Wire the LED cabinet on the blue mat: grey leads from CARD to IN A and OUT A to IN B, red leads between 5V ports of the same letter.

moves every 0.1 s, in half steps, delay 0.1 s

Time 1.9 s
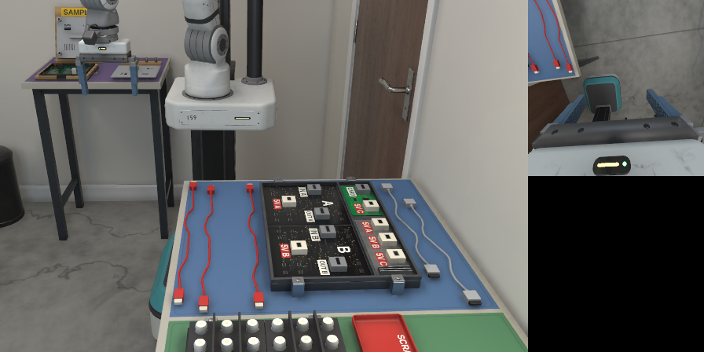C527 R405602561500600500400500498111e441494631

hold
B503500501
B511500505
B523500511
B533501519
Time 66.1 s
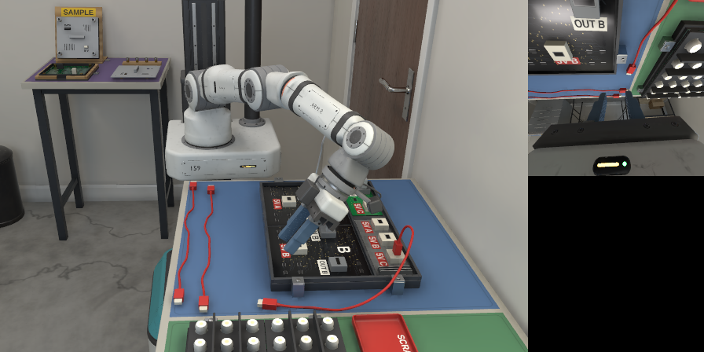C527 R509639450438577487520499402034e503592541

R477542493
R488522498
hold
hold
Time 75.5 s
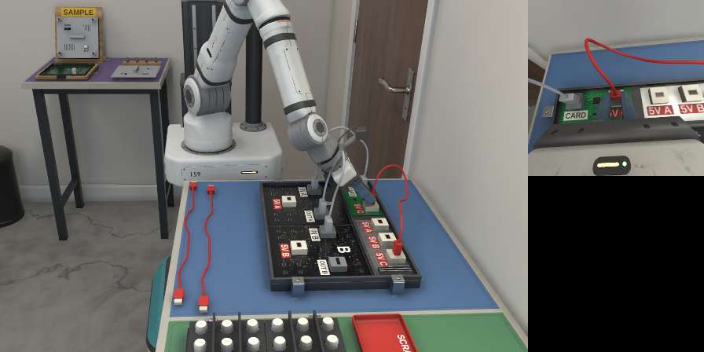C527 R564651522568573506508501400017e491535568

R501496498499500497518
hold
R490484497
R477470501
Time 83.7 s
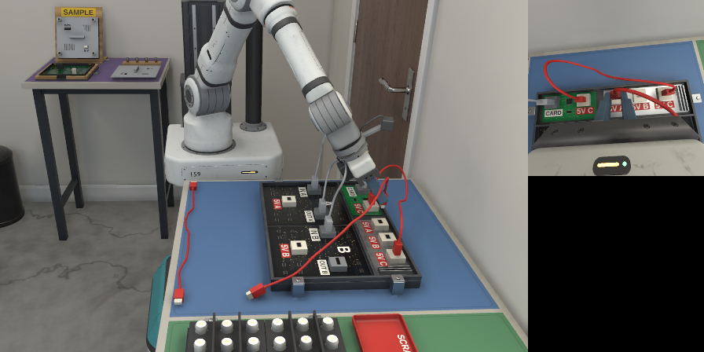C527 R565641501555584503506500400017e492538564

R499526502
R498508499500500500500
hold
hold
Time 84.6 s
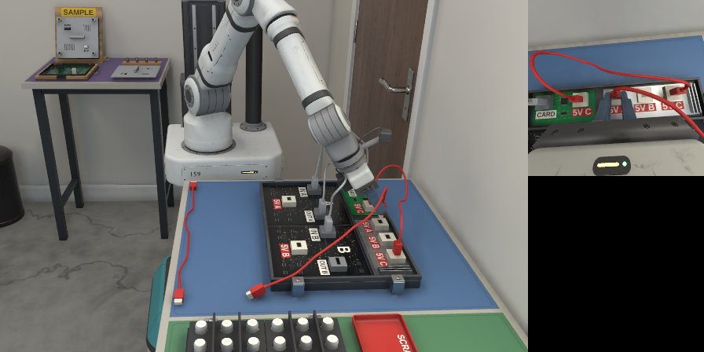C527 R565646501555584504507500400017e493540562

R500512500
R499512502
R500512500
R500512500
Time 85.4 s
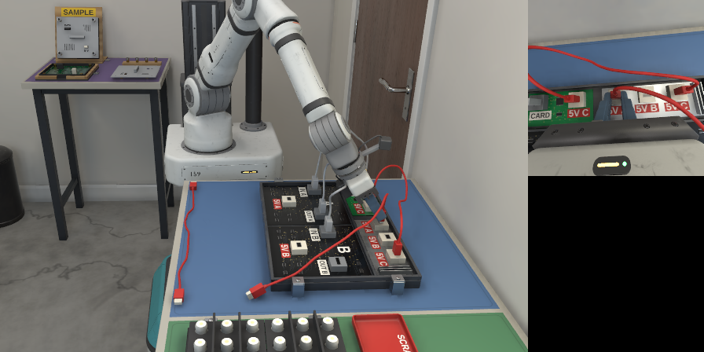C527 R565650501555584504507500400017e495542560

R498526499
R498526499
R498526499
R500532500
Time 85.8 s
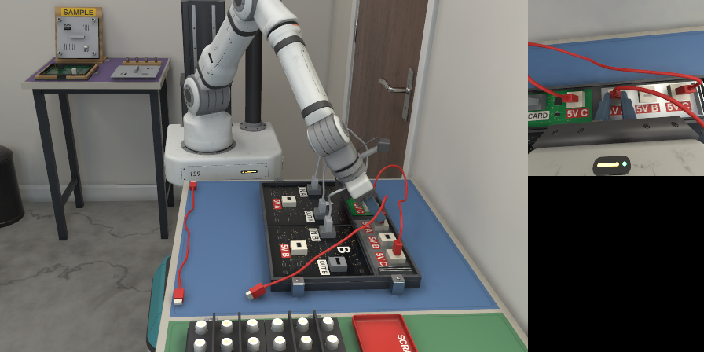C527 R565651501555583504507500400017e495543560

R500536500
R500542500
R501504498501500504500
hold
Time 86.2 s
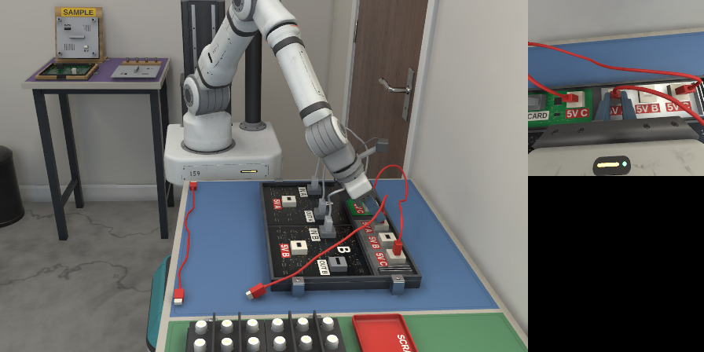C527 R565651501557582504507500400017e495543559

hold
hold
hold
hold
R500500500499500502500
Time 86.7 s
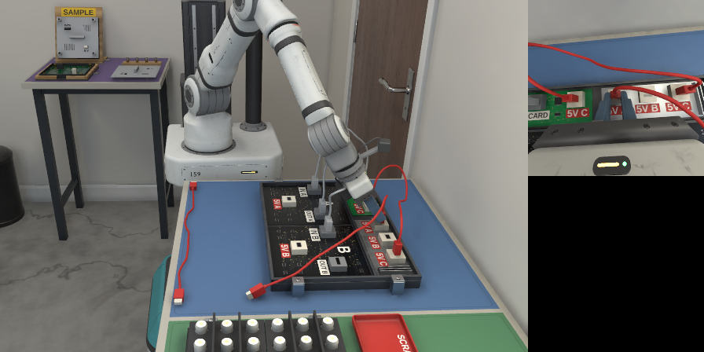C527 R565651501555583504507500400017e495543560

R500494500
hold
hold
R498496499500500500518
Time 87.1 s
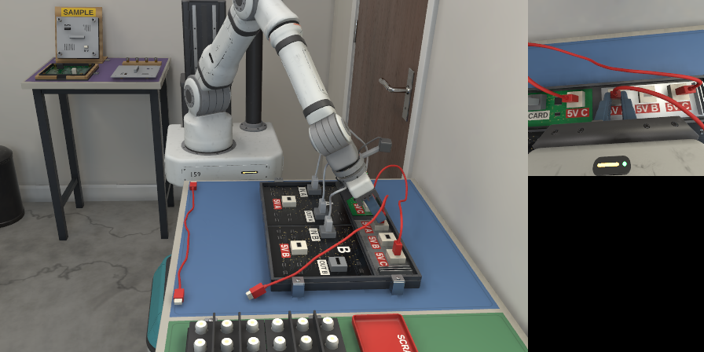C527 R565651501554584504507500400017e495542560

R498494499
R490482499
R481464500
R463428499
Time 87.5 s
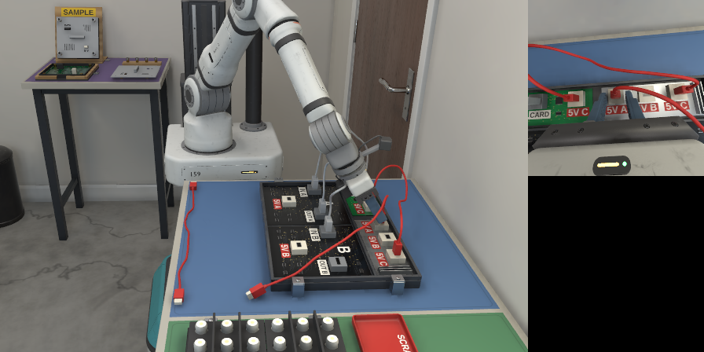C527 R565649501554584504507500400035e494542561

R451398497499500504500
R445386494497500516500
R455390490493498529500
R476402478492498533500
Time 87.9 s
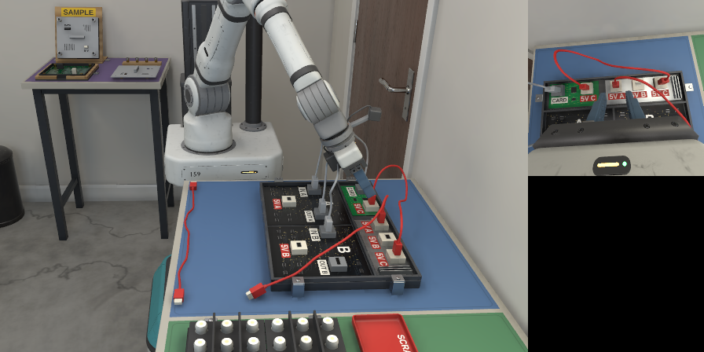C527 R556631500550586503507499400035e486533569

R492414464492498533494
R504436447494498532500
R504456432495498530500
R485482422495498530500
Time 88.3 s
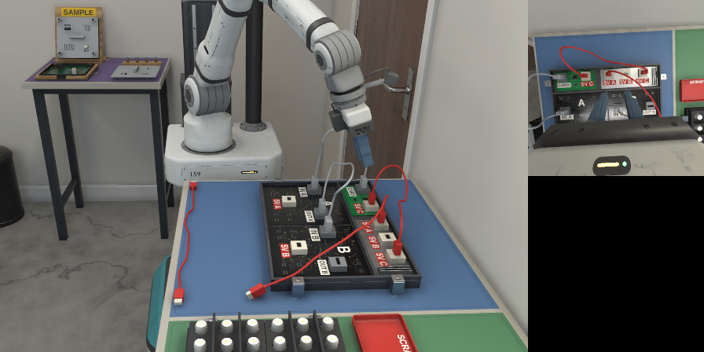C527 R553613494530596499509496401029e488533571

R459502416492496533500
R429522413493494537500
R409536415493494542500
R398550418492492546500
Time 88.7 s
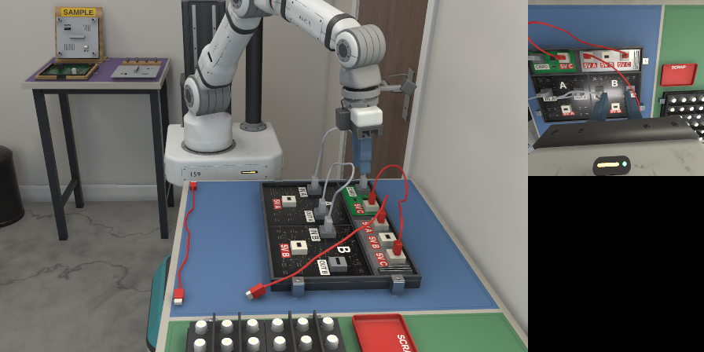C527 R545612477507600495513494401029e494542559

R396556424492490546500
R396562430492488546500
R396568432492488546500
R401574436492486546500
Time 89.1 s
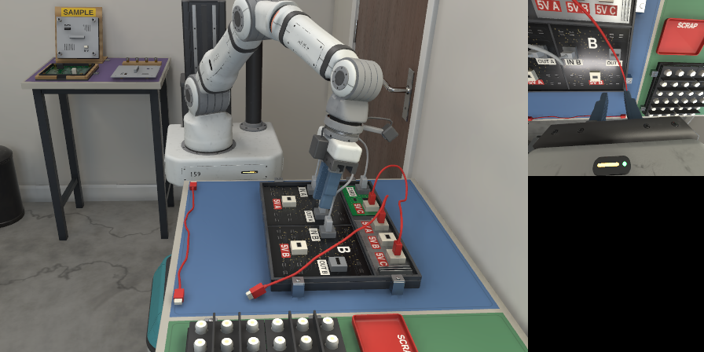C527 R524623461476597490521495402029e495553549

R405582441493486544500
R419590452495486536500
R432592462495490528500
R455574476497494516500
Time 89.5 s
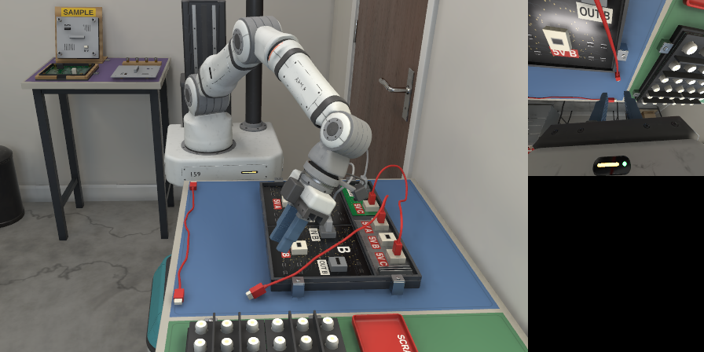C527 R505639449450585483531499405029e496564540

R476548488
R492522498
hold
hold
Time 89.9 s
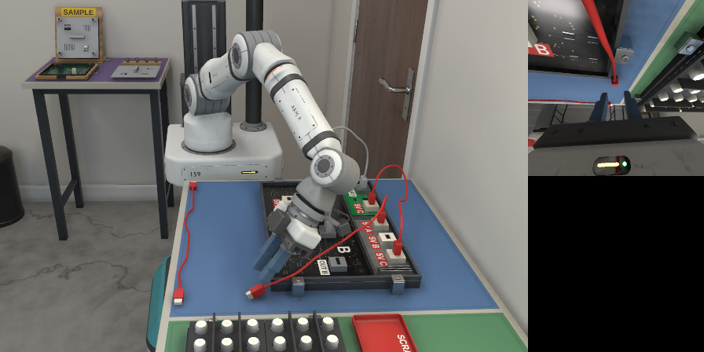C527 R499650446445581480534500406029e495569537

hold
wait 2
R494508498501498496500
R489518495502496494500
R489530495
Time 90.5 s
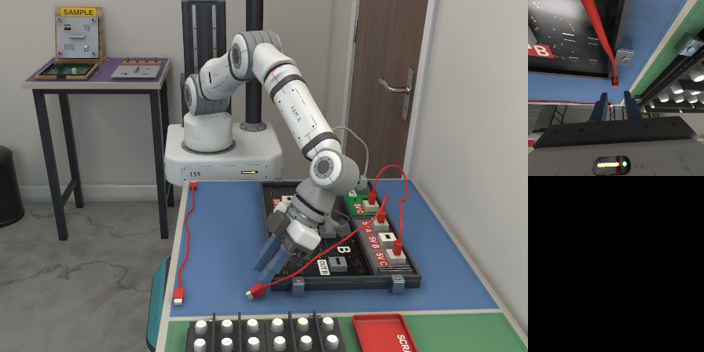C527 R498651446446582480534500406029e495569536

R496534499503498499500
R500532500
R500522500
hold
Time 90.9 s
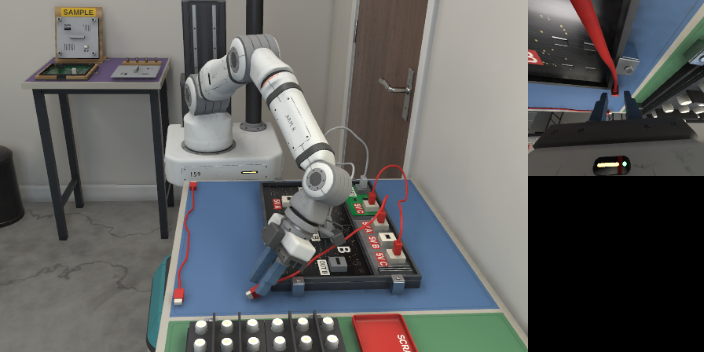C527 R497657445448583481536501407029e494571535

hold
hold
R499500502498500499471
hold
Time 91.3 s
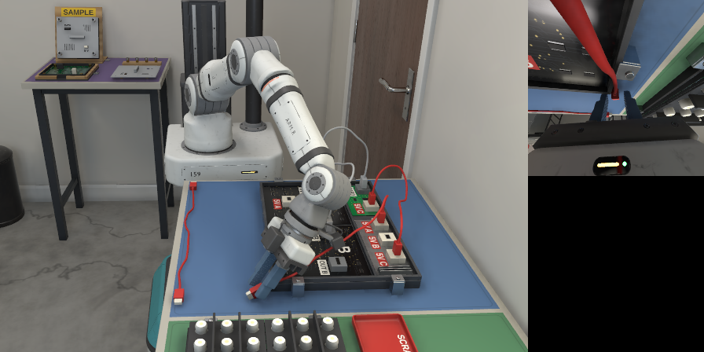C527 R497659445448583481536501407029e494572535

hold
hold
hold
hold
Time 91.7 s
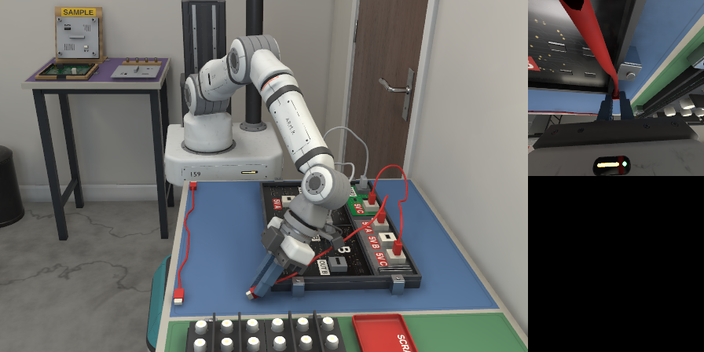C527 R497659445448583480536500407012e494571535

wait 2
R502486501
R505466504503500499500
R518430516505498497500
R529402528511496493500
R542384540519490485500
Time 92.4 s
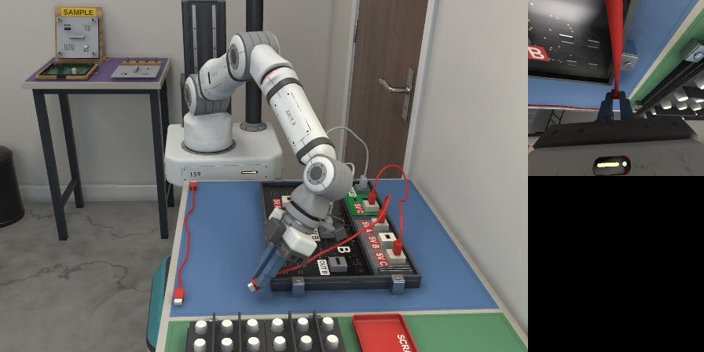C527 R498652446448584481536501407012e494568537

R546384548530484478500
R550386555533480475500
R552390562534476473500
R553394571532472470500
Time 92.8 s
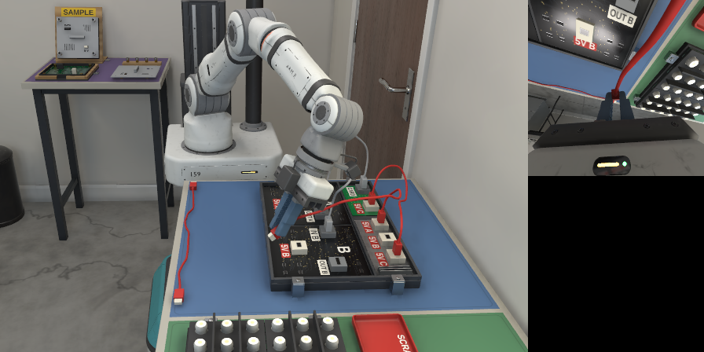C527 R508629455461592492546511412012e492557543

R551402579532470470500
R547412590529468473500
R541424599529468475500
R531444608528466477500
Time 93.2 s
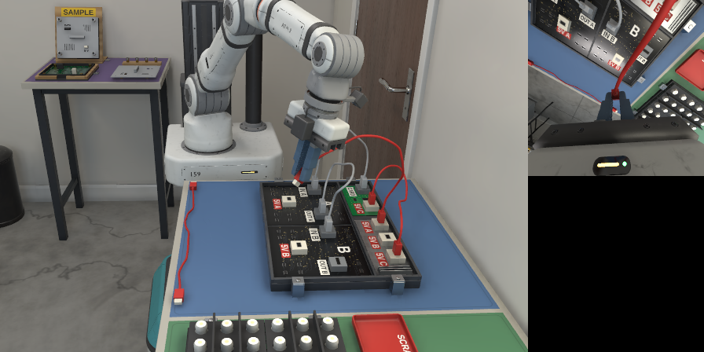C527 R518609471480598506566518427012e490547551

R521466615526464477500
R511492621526464479500
R499512623526464479500
R490538620527462481500
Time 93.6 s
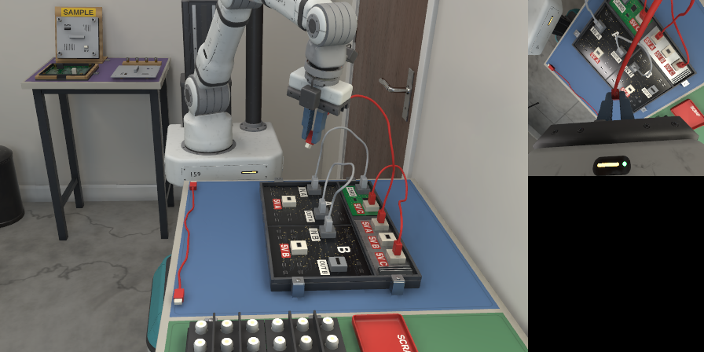C527 R523601493493598520584517448012e485535565

R481556614527460481500
R479572602527460481500
R475584587526460483500
R476596564526462485500
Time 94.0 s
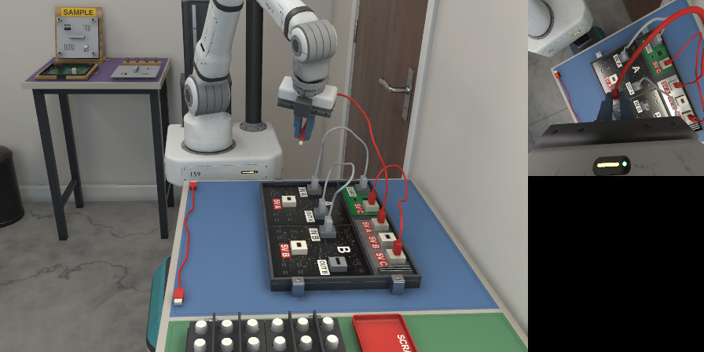C527 R520611517498593536596511476012e481528574

R481606542524466484500
R487614515521472488500
R492616498516480490500
R496594492508490494500
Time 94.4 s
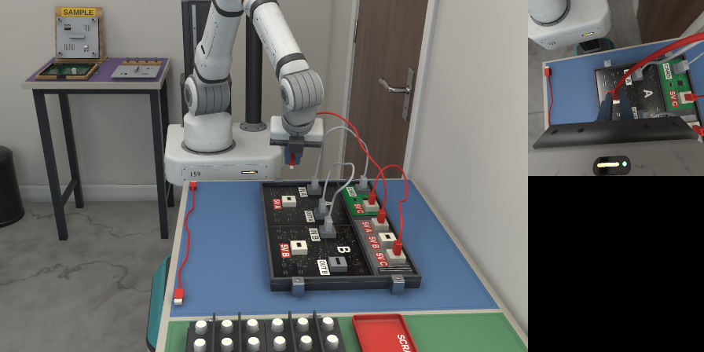C527 R516632526497586551600503502012e483533568

R497562495
R498528499
hold
hold
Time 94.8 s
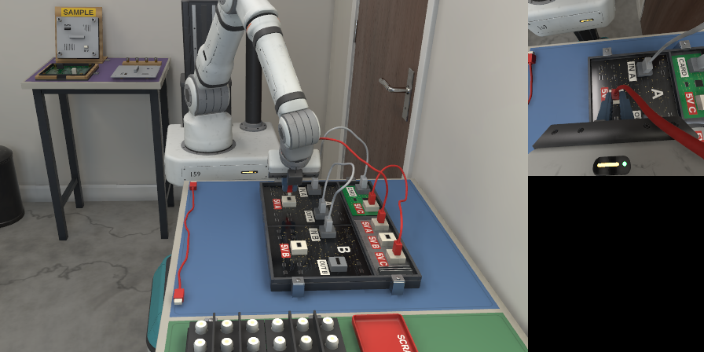C527 R515646525497584554600500506012e486539560

hold
hold
hold
R500504500
R502508501
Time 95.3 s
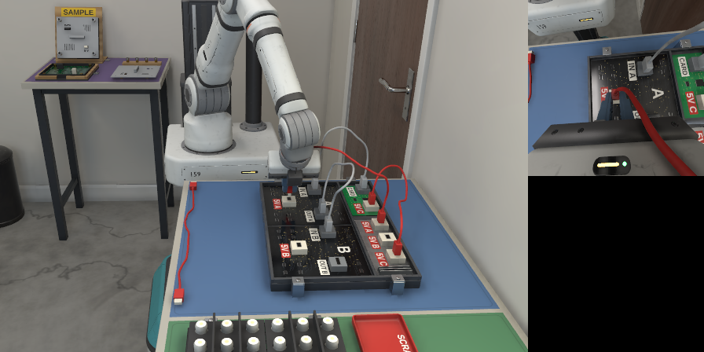C527 R515646525497584554600500506012e486539560

R501512503
R499510502
R500510500
R500512500
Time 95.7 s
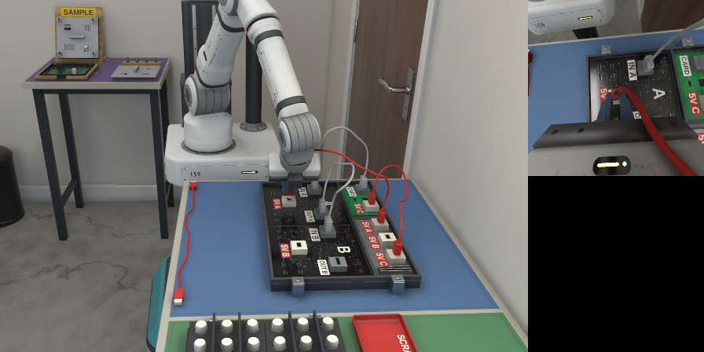C527 R516648526497584554600500506012e487540559

R500512500
R500514500
R500516500499500502500
R500520500
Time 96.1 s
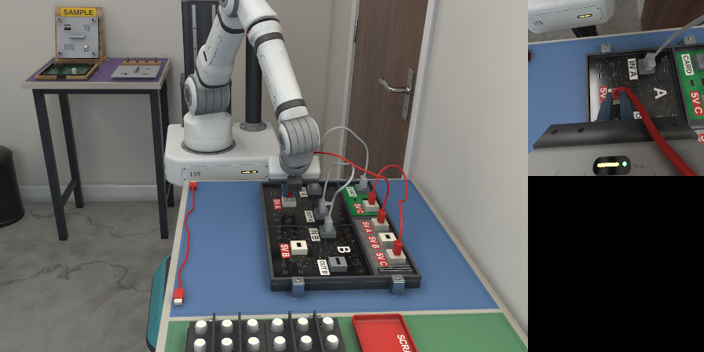C527 R516650525497584554600500506012e487541558

R500522500
R500524500498500499500
R500524500
R500528500
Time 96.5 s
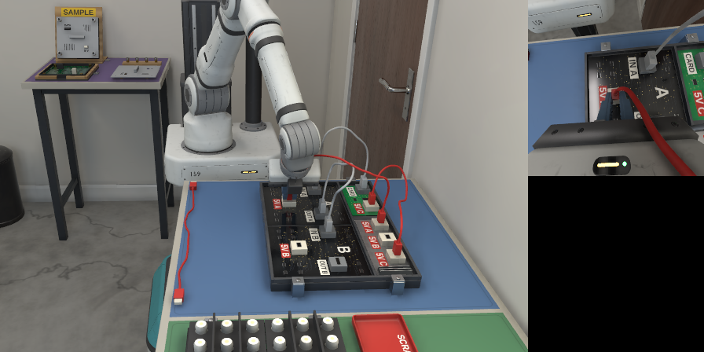C527 R516651525496583555600500506012e488542557

R500534500
R500502500498500499500
hold
hold
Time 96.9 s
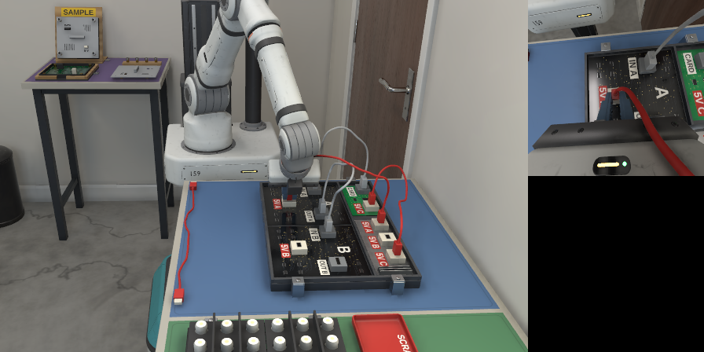C527 R516651525496583556600500506012e488542556

hold
hold
hold
R500498500496500501500
R500494500
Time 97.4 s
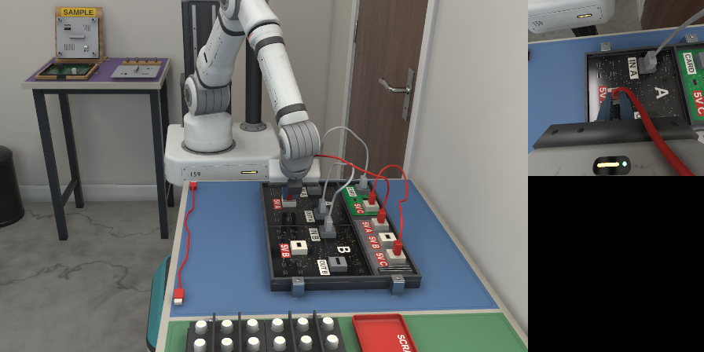C527 R516651525497583555600500506012e487542557

hold
R500494500
hold
hold
R500496500500500500518
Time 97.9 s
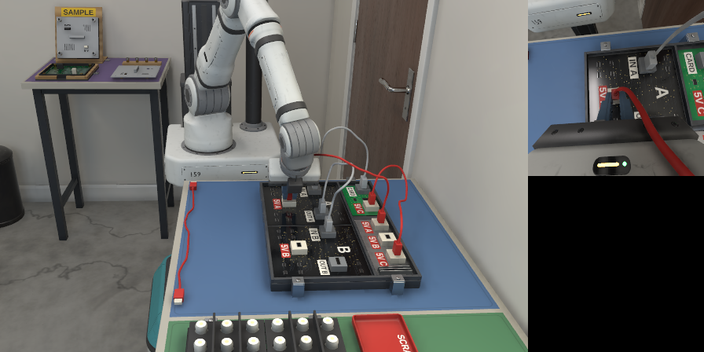C527 R516651525496584554600501506012e487541558

R501496498
R500490485
R496486472
R486476456
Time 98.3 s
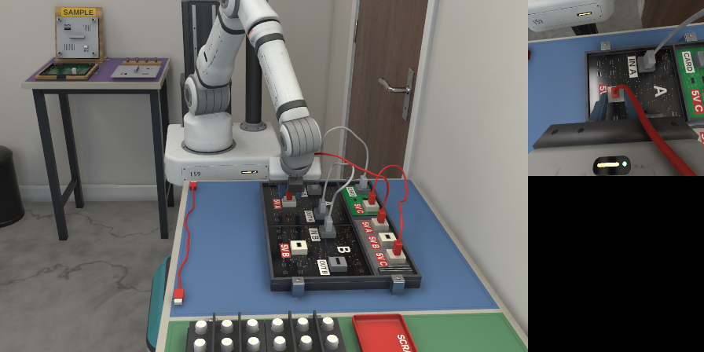C527 R516650523496584554600501506030e487541558

R472470449501502503500
R453472456501514511500
R438478470499526523500
R437482487498536533500
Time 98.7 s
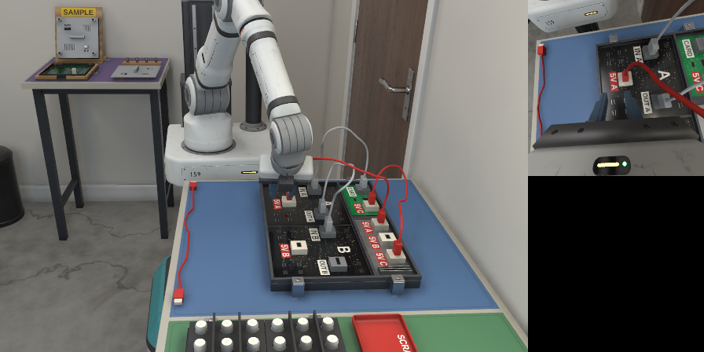C527 R509644514496584554600505500030e484542555

R446486500498542539500
R451492510498544539500
R452496519498544539500
R456498526500544540500
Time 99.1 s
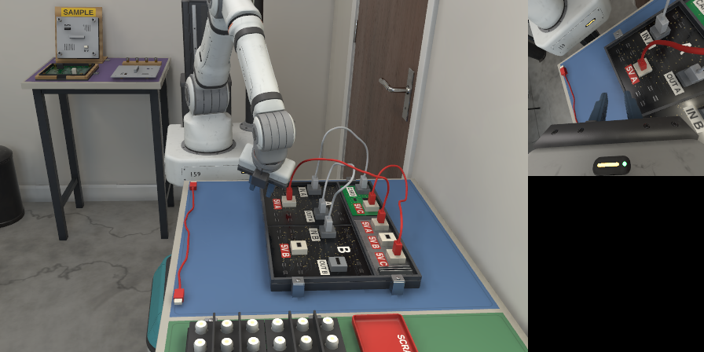C527 R497642515490583555591531471030e480541555

R459500529500544542500
R463500532500544542500
R462498534498544541500
R464500535498544541500
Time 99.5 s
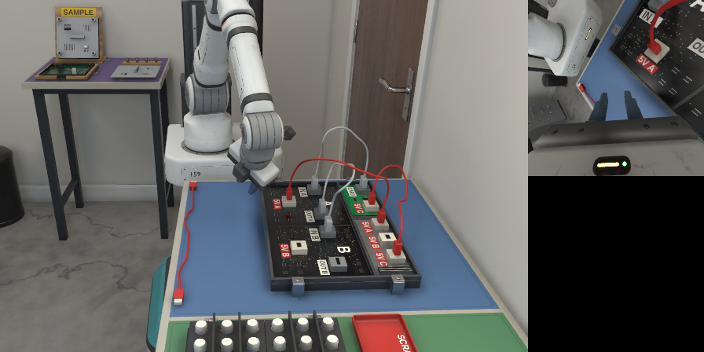C527 R489642521484579559565553446030e477539557

R465500533500544542500
R465500533500544540500
R465498531500544540500
R463498530498544541500
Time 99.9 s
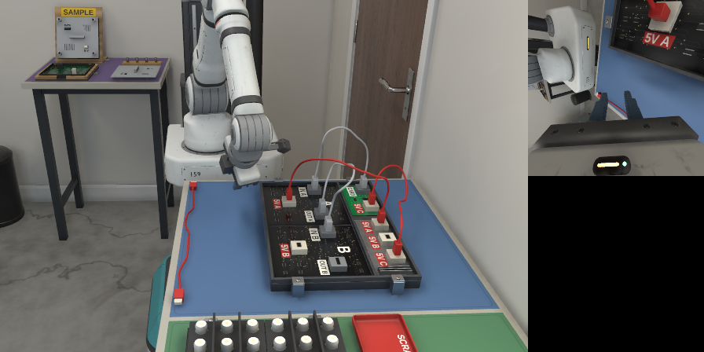C527 R482642528481575564528566431030e475537558

R463498530498544541503
R463498530498544541500
R464496529500544542500
R464498529500542542500
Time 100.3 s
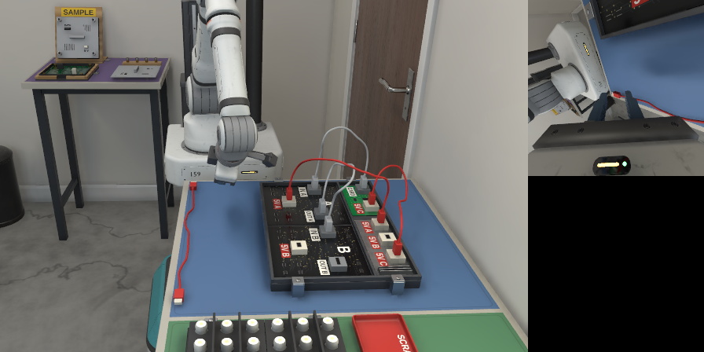C527 R474641534481570569485567427033e472536559

R466498529498542541500
R466498529498544541500
R464498529498544541500
R464500529500544542500
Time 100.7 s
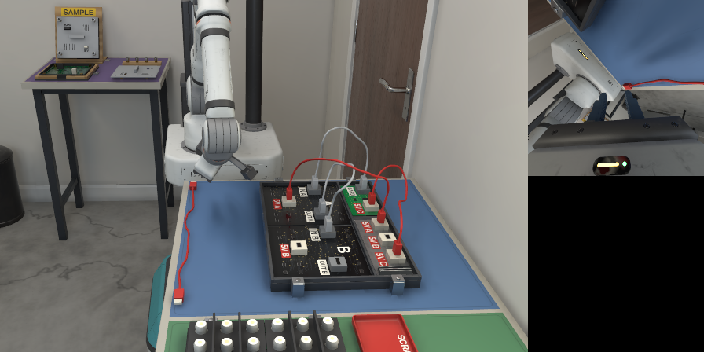C527 R467641540483566573445556438033e468535560

R466500527498544541500
R466502527498544541500
R466504527498544541500
R470510528498542541500
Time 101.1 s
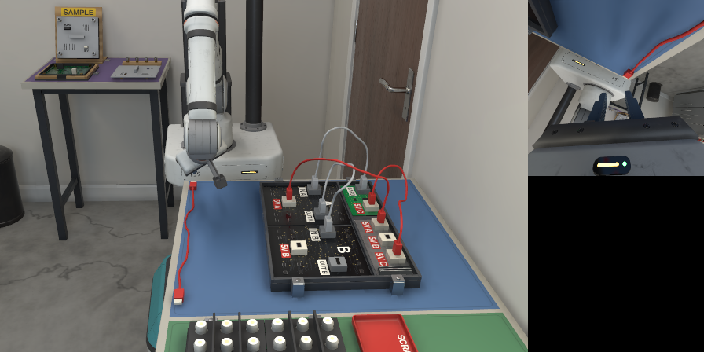C527 R460641546488563577416534459033e463534561

R475518528498542541500
R479534527498542539500
R487546523498538535500
R492548519497524522500
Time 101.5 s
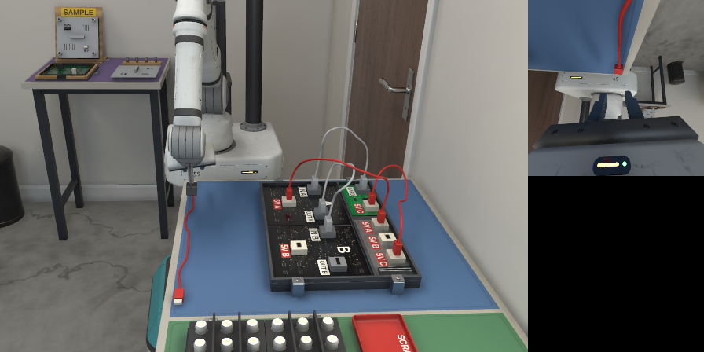C527 R455646551494561579401508487033e459534560

R498542514499510510500
R498526508
R499512502
hold
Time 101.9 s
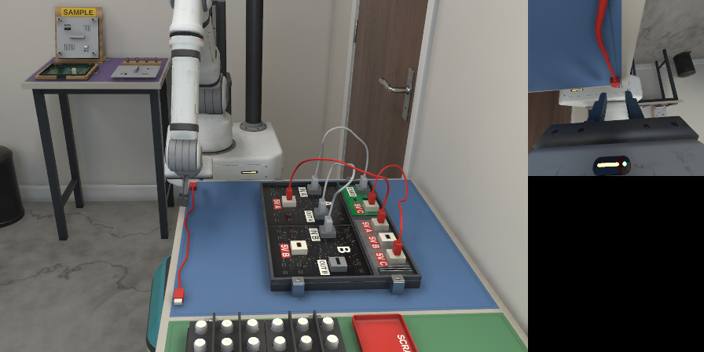C527 R455654554496561579400500494033e458538555

hold
R499508502498500499500
R499518504
R498528506498502499500
